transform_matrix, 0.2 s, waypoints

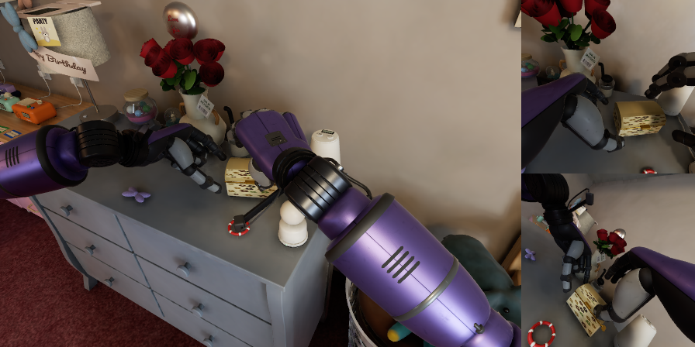R 794 172 161, 46 45 -77, 45 63 63, 90, tips 26 24 217, 37 140 220, 7 140 219, -22 141 213, -48 144 191. L 810 308 76, 34 -55 -76, -88 -47 -5, 77, tips 27 -11 218, 27 -152 220, 11 -76 130, -17 -70 116, -37 -69 105. Camera 232 -207 644, 67 42 -61, 49 -87 -6
right matrix: -0.769 0.448 0.456 0.794 0.633 0.630 0.449 0.172 -0.086 0.634 -0.768 0.161; gripper: 0.090; thumb: 0.026 0.024 0.217; index: 0.037 0.140 0.220; middle: 0.007 0.140 0.219; ring: -0.022 0.141 0.213; little: -0.048 0.144 0.191
left matrix: 0.335 -0.879 0.339 0.810 -0.685 -0.474 -0.553 0.308 0.647 -0.047 -0.761 0.076; gripper: 0.077; thumb: 0.027 -0.011 0.218; index: 0.027 -0.152 0.220; middle: 0.011 -0.076 0.130; ring: -0.017 -0.070 0.116; little: -0.037 -0.069 0.105

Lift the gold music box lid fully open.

right matrix: -0.775 0.439 0.455 0.796 0.626 0.633 0.455 0.186 -0.088 0.637 -0.765 0.133; index: 0.036 0.140 0.219; little: -0.049 0.145 0.191
left matrix: 0.324 -0.900 0.291 0.824 -0.684 -0.436 -0.585 0.294 0.653 -0.010 -0.757 0.050; index: 0.027 -0.153 0.219; middle: 0.010 -0.076 0.130; ring: -0.018 -0.071 0.116; little: -0.037 -0.069 0.104
